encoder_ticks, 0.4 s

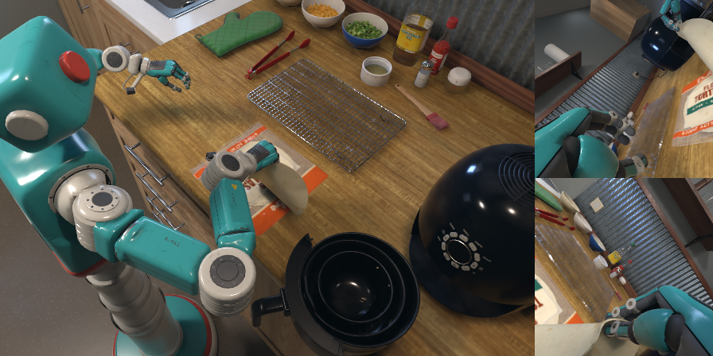R joints 78 75 -80 135 27 -59 72, 367 -171 178, 43 4 -90, 90 9 43, 0, tips 10 25 84, 17 31 82, 5 32 85, -6 28 38, -14 28 34. L joints 46 74 -51 112 110 -19 -35, 378 151 159, 40 -41 -82, -58 58 -57, 17, tips 10 -17 82, 16 -44 82, 4 -44 83, -7 -27 43, -14 -26 39. Torso joints 447. Camera -5 -561 855, 41 43 -81, 73 -68 1
2938,2904,1141,3590,2357,1377,2863,0,10,25,84,17,31,82,5,32,85,-6,28,38,-14,28,34,2572,2885,1463,3321,3296,1830,1647,17,10,-17,82,16,-44,82,4,-44,83,-7,-27,43,-14,-26,39,447

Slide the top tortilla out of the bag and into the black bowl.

2808,2889,1275,3578,2365,1366,2822,0,11,40,79,14,25,79,3,23,80,-6,28,38,-14,27,35,2475,2847,1581,3312,3232,1784,1682,17,10,-17,82,16,-44,82,5,-45,82,-7,-27,43,-14,-26,38,486
